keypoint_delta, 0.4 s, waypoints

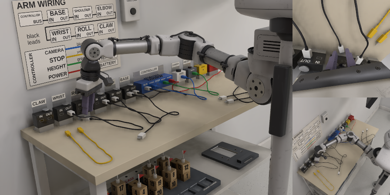R -237 417 1178, -18 98 7, -36 0 -93, 26. Base. Camera 460, -2 31 95, 100 6 0

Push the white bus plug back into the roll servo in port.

R498531499505499502498499505
